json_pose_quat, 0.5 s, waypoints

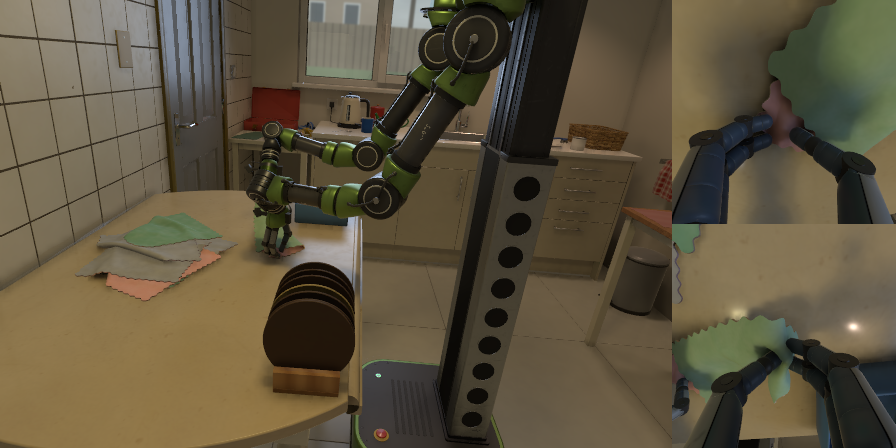R 596 -251 870, 0 0 -100, 0 -100 0, 0, tips 0 -7 146, 12 10 147, -12 9 147. L 517 -26 792, -1 -3 -100, -43 -90 3, 17, tips 0 14 140, 12 -20 144, -12 -20 144. Base. Camera 305 1119 1342, 3 -93 -36, -100 -6 6
{"right": {"position": [0.596, -0.251, 0.870], "rotation": [0.002, 1.000, 0.002, 0.002], "gripper": 0.000, "thumb": [0.000, -0.007, 0.146], "index": [0.012, 0.010, 0.147], "middle": [-0.012, 0.009, 0.147]}, "left": {"position": [0.517, -0.026, 0.792], "rotation": [0.013, 0.976, -0.218, -0.003], "gripper": 0.017, "thumb": [0.000, 0.014, 0.140], "index": [0.012, -0.020, 0.144], "middle": [-0.012, -0.020, 0.144]}, "base": [0.000, 0.000, 0.000]}

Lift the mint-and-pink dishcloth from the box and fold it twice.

{"right": {"position": [0.595, -0.251, 0.870], "thumb": [0.000, 0.018, 0.132], "index": [0.012, -0.008, 0.138], "middle": [-0.012, -0.012, 0.137]}, "left": {"position": [0.517, -0.027, 0.792], "rotation": [0.009, 0.976, -0.218, -0.002], "gripper": 0.053, "thumb": [0.000, 0.033, 0.146], "index": [0.012, -0.036, 0.147], "middle": [-0.012, -0.037, 0.148]}}
